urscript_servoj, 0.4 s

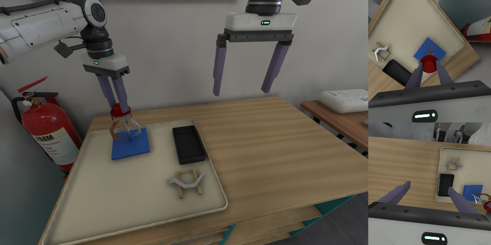R joints 131 30 -115 73 -56 98 -142, 508 -208 286, 0 0 -100, 0 100 0, 128. L joints 107 13 -100 43 106 -98 -3, 610 158 192, 0 -1 -100, 54 84 -1, 43. Torso joints 251. Base. Camera 155 -10 471, 77 -9 -63, -12 -99 0
servoj([2.2906, 0.5150, -2.0117, 1.2796, -0.9732, 1.7098, -2.4749]) # right
rq_move(0) # right
servoj([1.8702, 0.2236, -1.7436, 0.7500, 1.8531, -1.7111, -0.0449]) # left
rq_move(170) # left
set_torso([0.251])
set_base([0.000, 0.000, 0.0000])

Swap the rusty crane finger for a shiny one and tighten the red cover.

servoj([2.2903, 0.5156, -2.0120, 1.2805, -0.9735, 1.7089, -2.4750]) # right
servoj([1.8578, 0.2247, -1.7057, 0.7536, 1.8156, -1.7245, -0.9409]) # left
set_base([0.000, 0.000, -0.0003])
